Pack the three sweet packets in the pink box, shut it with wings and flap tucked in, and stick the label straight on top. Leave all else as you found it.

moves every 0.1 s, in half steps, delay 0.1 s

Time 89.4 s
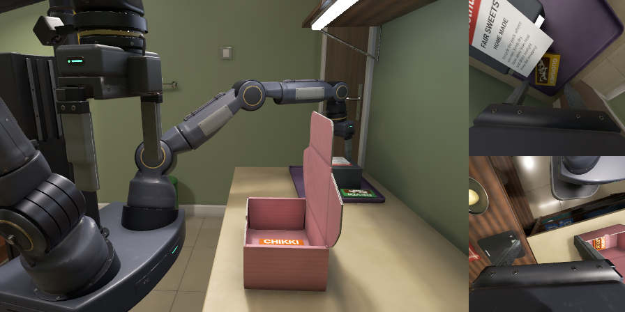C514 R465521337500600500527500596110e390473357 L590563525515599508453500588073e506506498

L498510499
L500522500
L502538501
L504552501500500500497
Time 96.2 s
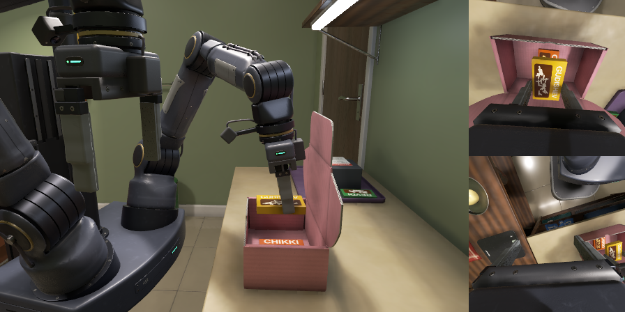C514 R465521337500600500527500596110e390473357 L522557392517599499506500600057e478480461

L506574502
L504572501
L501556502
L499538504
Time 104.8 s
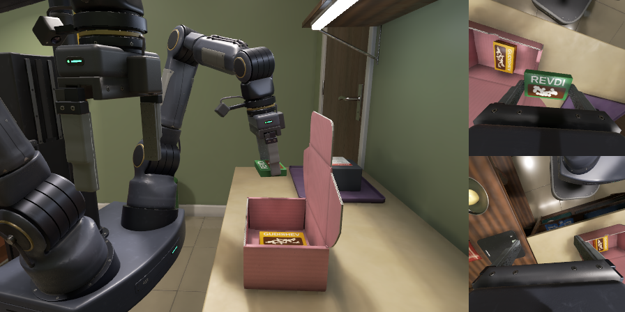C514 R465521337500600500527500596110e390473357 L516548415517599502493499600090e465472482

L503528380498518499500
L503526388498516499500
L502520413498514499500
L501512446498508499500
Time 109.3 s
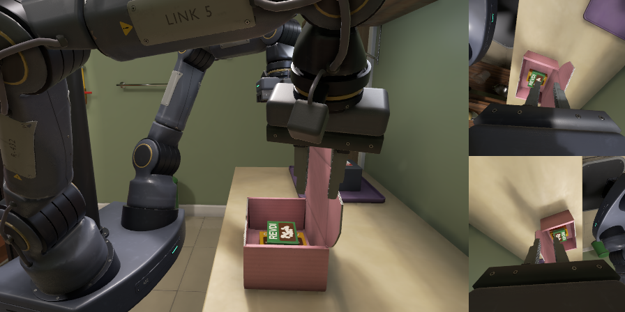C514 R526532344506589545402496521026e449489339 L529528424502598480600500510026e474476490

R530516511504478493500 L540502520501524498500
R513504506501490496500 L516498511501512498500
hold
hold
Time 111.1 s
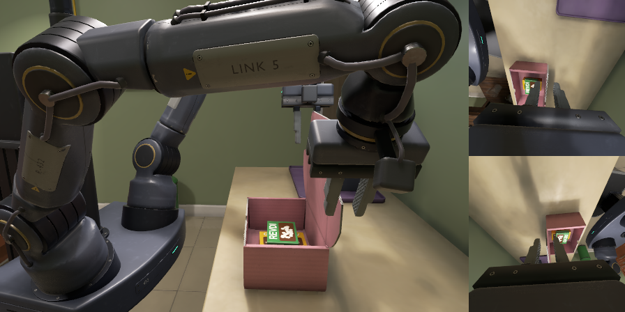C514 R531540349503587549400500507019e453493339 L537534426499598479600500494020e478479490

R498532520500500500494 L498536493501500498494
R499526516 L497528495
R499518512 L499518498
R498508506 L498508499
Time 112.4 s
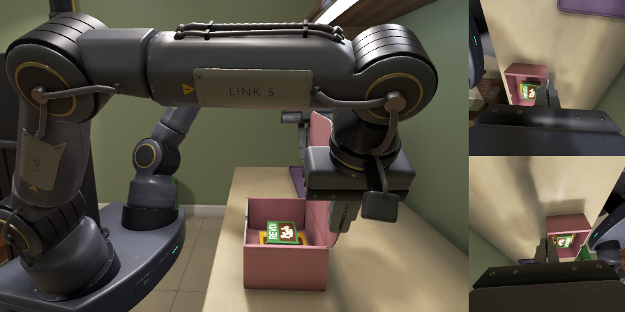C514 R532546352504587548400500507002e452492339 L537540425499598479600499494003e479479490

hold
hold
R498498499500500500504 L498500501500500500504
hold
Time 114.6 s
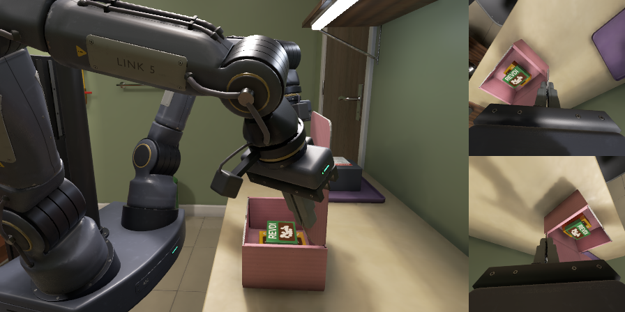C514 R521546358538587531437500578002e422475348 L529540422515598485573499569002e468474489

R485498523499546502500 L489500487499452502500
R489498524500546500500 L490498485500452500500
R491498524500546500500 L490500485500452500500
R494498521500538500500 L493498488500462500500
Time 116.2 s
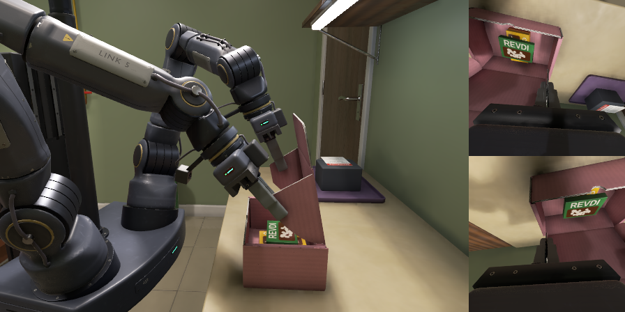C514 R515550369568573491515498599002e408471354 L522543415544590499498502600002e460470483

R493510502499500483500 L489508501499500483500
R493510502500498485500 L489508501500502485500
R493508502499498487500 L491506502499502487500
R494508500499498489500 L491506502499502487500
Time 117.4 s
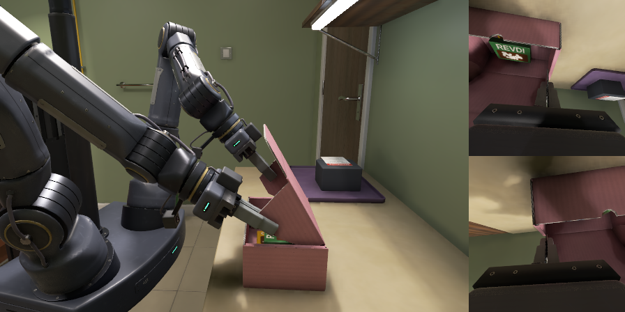C514 R512555369586551492510499599002e409472354 L517548416567574497503502600002e455469484

hold
L498498499501500498512
hold
hold
hold
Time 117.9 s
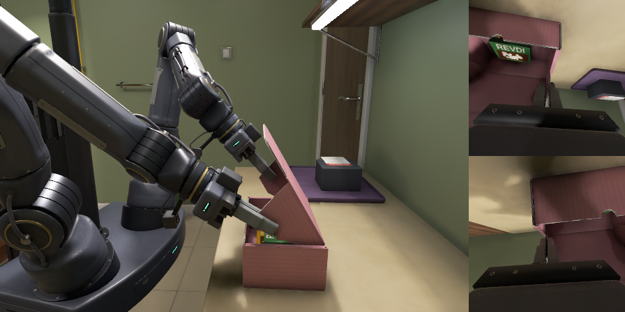C514 R512555369586551492510499599002e409472354 L517548416567574497503502600014e455469484

L499498502500500500500
hold
L498496501
L493492502
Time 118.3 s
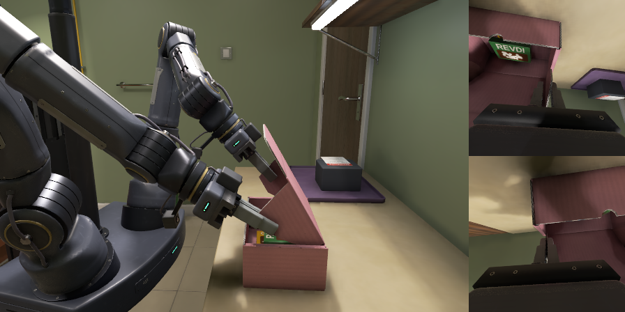C514 R512555369586551492510499599002e409472354 L517548416567574497503502600014e455469484

L485482502500502500500
L476470504
L466450503503512503540
L458426500510526509540
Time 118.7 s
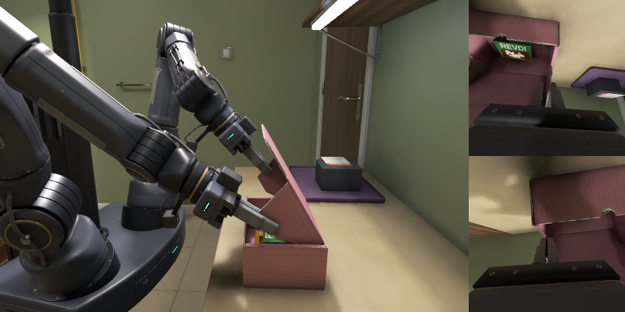C514 R512555369586551493509498600002e408472354 L513542416566575495507501600014e453469489

L454408499517540513540
L454398495522552517540
L461398491524558519540
L475408487525562522538
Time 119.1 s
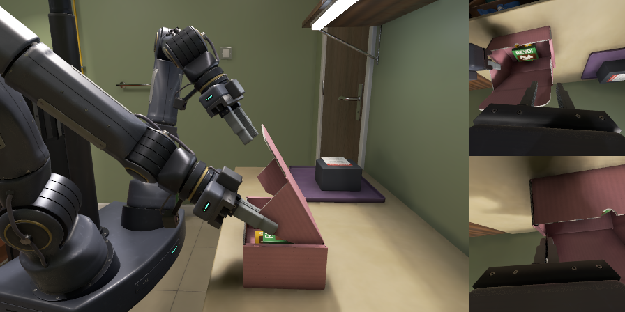C514 R512555369585551493509498600002e408472354 L503521415553583485542490590052e449470499

L497424482527562522500
L517442478527562520500
R499500498500500500500 L536464475526560520500
L550478471526562520500
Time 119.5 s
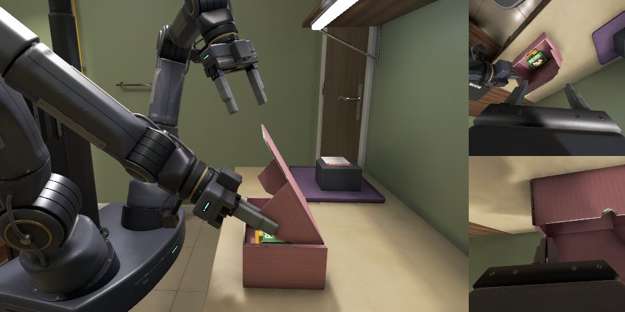C514 R512555369586551493509498600002e408472353 L506508411531593483579485560076e455470490

L557498468526562520500
R500500500 L562518466526562520500
L561534468524558519500
L557548468520552518500
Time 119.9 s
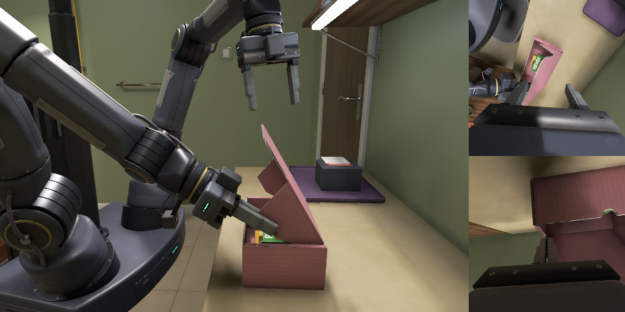C514 R512555369586551493509498600002e408472353 L519511403509599492598492516076e471475470

L545546475517542513500
L532532484512528508500
L517516492505516504500
L504506499
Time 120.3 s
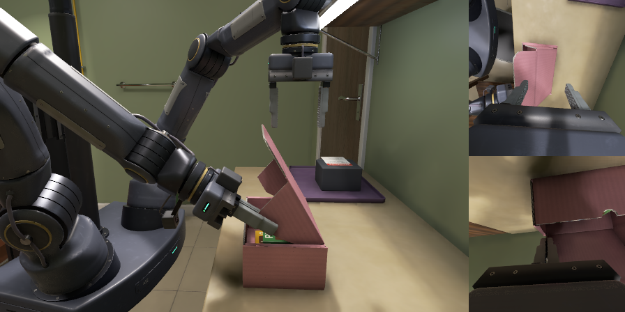C514 R512555369586551493509498600002e408472353 L527518399500600500600500492076e481482459

hold
L498498501500500500500
hold
hold
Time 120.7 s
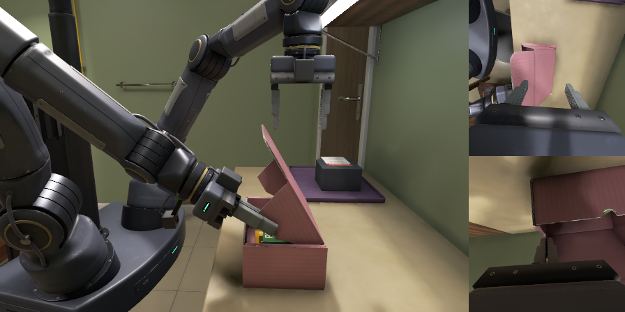C514 R512555369586551493509498600002e408472353 L527518399500600500600500492076e481482459

L486504504501498498500
L474510509501496498500
L471512508
L471514506
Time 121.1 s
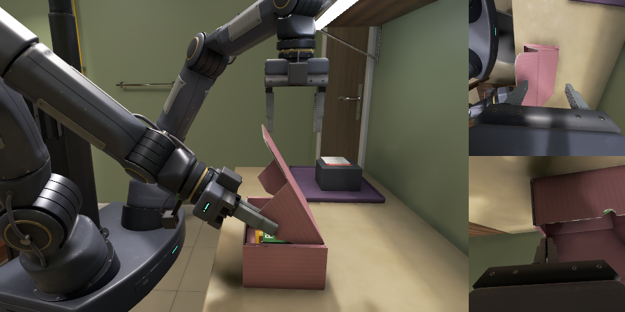C514 R512555369586551493509498600002e408472353 L523520400501600500600499494076e478479462

L472518502
L472524502
L474530503
L477534502
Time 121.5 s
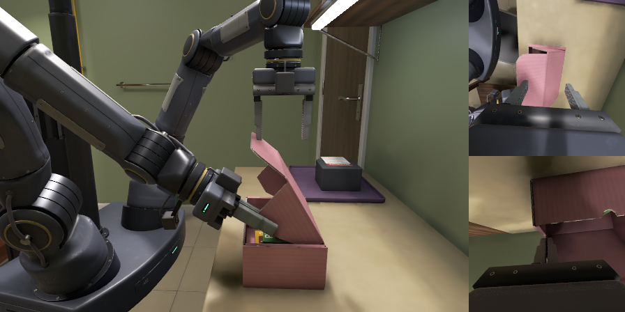C514 R512555369586551493509498600002e408472353 L518525401501600500600499494076e475477466

L483536501
L489538501
L496538501
L499536502
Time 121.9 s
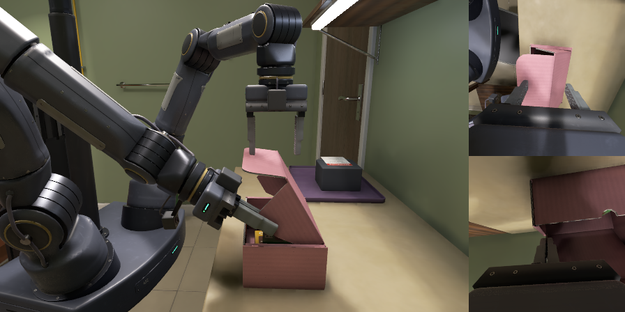C514 R512555369586551493509498600002e408472353 L515533400501600500600499494076e475477468

L506534502
L510540501500500500500
L512534501
L512530501
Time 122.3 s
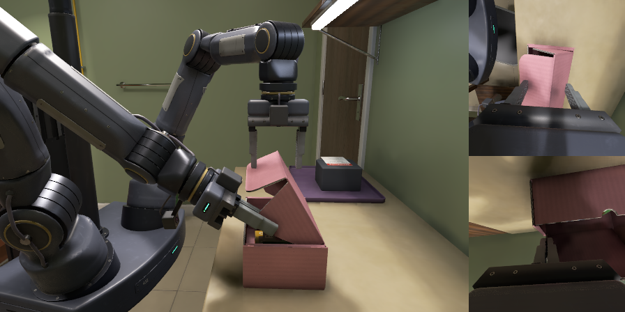C514 R512555369586551493509498600002e408472353 L517539400500600500600500494076e477478468

L510520501
hold
hold
L499502502501500498466
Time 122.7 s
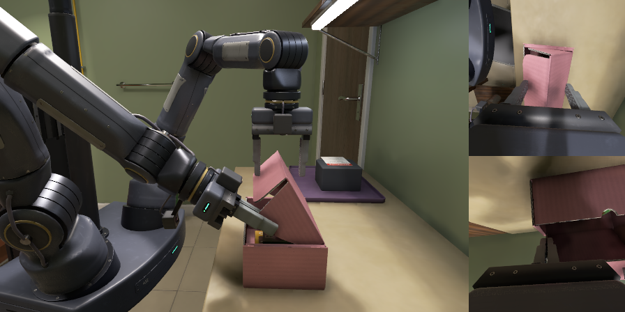C514 R512555369586551493509498600002e408472353 L518542400500600500600500494076e477478467

hold
hold
hold
hold
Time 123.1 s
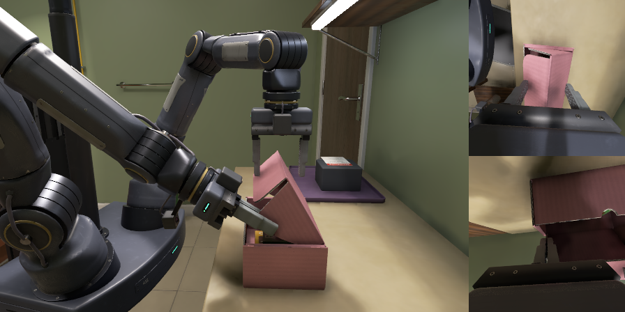C514 R512555369585551492510499600002e408472353 L518542400500600500600500494066e477478467

hold
hold
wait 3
R498500501500500500512
hold
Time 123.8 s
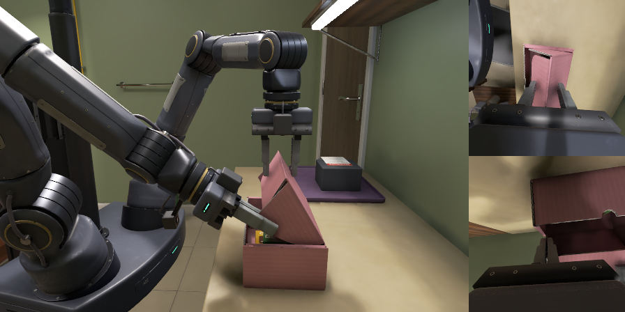C514 R512555369586551493509498600002e408472353 L518542401501600500600499494043e477478467

hold
hold
hold
R499498502
R495498503
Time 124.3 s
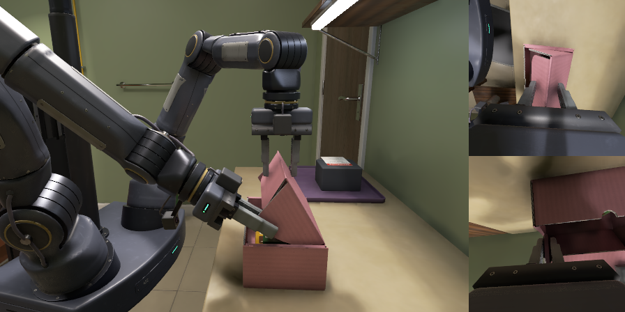C514 R512555369586551493509498600014e408472353 L518542401501600500600499494043e477478467

R489498503
R474498505
R458496509
R453496497
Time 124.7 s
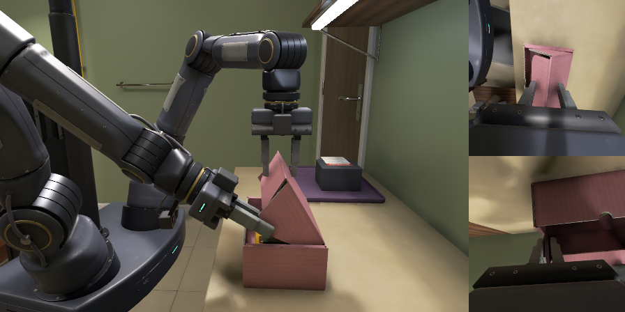C514 R508555369585551493510498600014e403472353 L518542401501600500600499494043e477478467

R460496474
R476496462499500504497
R494488469500500508500 L498502499499500498500
R507482481501500513500
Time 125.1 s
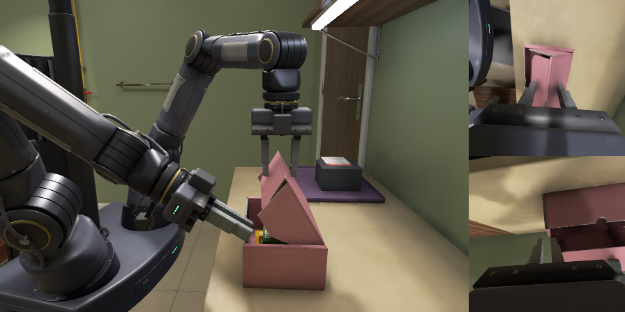C514 R502554364584554493509499600013e393474353 L518542400501600500600499494043e477478467

R510478488501500513500 L498504499499500496500
R512476489501500511500 L498504499499500496500
R512476489502500509500 L498504499499500496500
R512478489499500510500 L498504499
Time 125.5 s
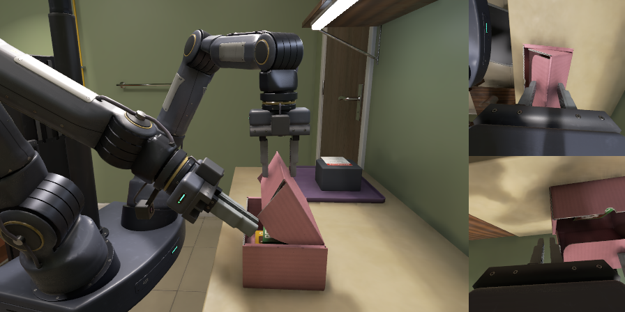C514 R504550361580560493510499600011e392474354 L518542400503600500600497494043e476477468

R509480490501500513500 L498504499499500496500
R509484490501498519500 L496506499498500491500
R509484490502498530500 L492510500499500489500
R508486494502498536500 L491510502498500487500
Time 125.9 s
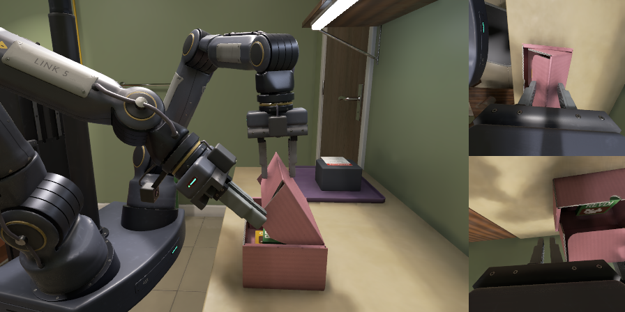C514 R507546358572569493510499600011e395473353 L517543400508600499599492494043e474476469

R508488494504498538500 L491512502498500485500
R508492494505498549500 L489516501500500479500
R508494494505498564500 L485520502499500473500
R508490500505496568500 L485524502497500468500
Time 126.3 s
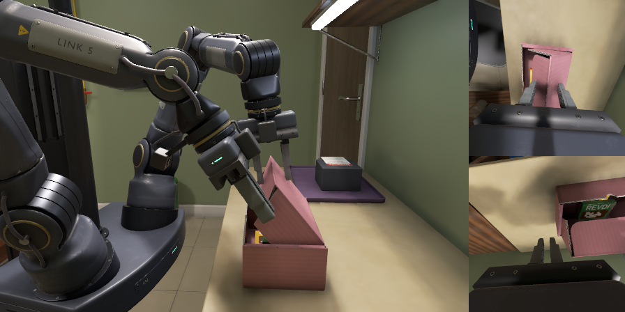C514 R509544357545589497508499600011e410472354 L515546400521598499597479494043e469474471

R512484508504496566500 L485524502497500466500
R514482510502498551500 L485524502497500468500
R511484512501500532500 L489522503498500472500
R506488508500500515500 L489522501499500475500
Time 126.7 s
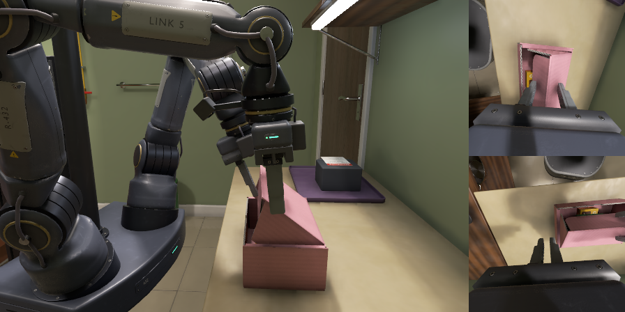C514 R512541358504600500506499600011e433474357 L512551400544590497589456494043e463471472

L491520502500500479515
L491516502501500502500
L491512504501500532500
L491510504502500544500
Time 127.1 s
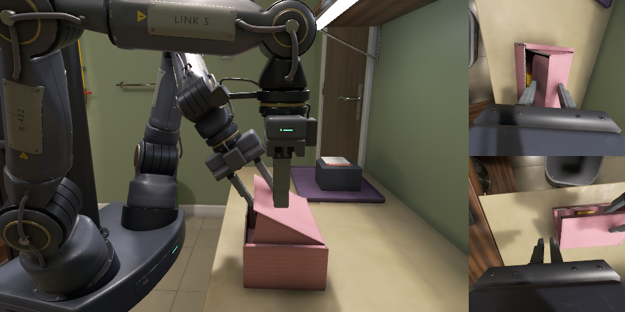C514 R512540358500600500506500600011e434474357 L511554401549587497587451495043e463471471

L491508502502500542500
L490508499502502538500
R498498501 L489510501502502536500
L491512502503500534500
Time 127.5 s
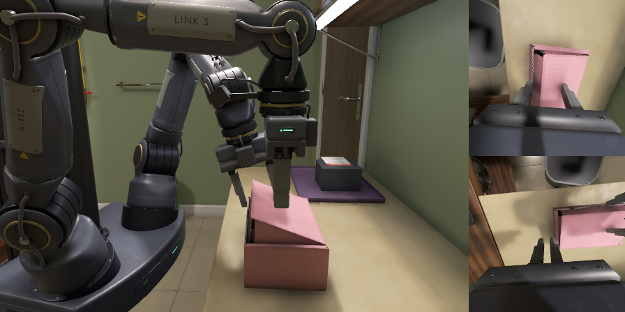C514 R513540358500600500506500600011e434474357 L509556401522598498597478494058e470474471

L494512500501500532500
L496510501501500527500
L496508501501500525500
L498512501501500519500
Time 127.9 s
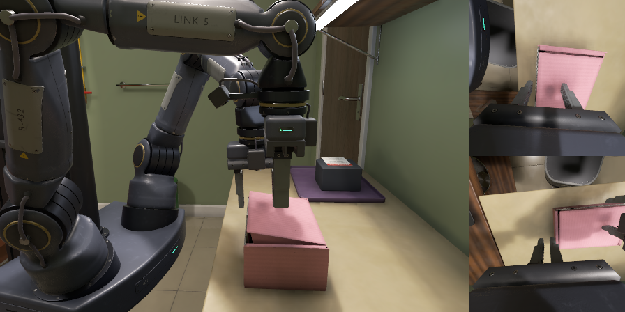C514 R513540359500600500506500600011e434474357 L508559401501600500600499494058e476477469

L498514501501500511500
L498514501501500504500
L499512502
hold
